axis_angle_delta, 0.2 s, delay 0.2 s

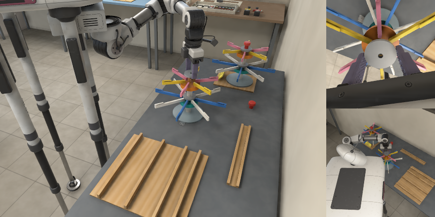R 558 -193 1025, 0 0 -100, 3 -100 0, 57. Base. Camera 206 -1047 1538, 20 77 -61, 97 -26 -1

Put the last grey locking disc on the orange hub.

position: -0.1 0.0 -0.7; rotation: -0.39 -0.55 -0.74 0.1; gripper: 4.7
base: 0.0 0.0 0.0
